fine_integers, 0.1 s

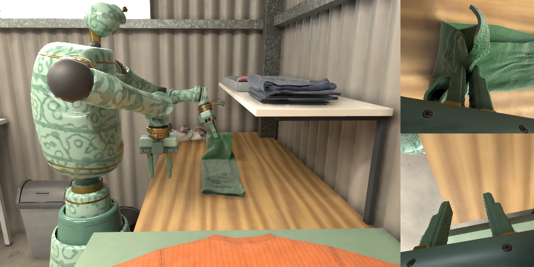R 342 -309 891, 1 0 -100, 100 -1 1, 43. L 553 183 892, 36 -25 -90, -22 -96 18, 7. Base. Camera 441 -1188 1229, 3 97 -23, 100 -3 0
34211,-30853,89149,22257,22133,137,4335,55290,18294,89245,28454,-2663,5829,707,0,0,0

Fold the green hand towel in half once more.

34206,-30863,89145,22261,22135,149,4335,55044,16014,89978,28223,-2640,6184,537,-12,-4,0
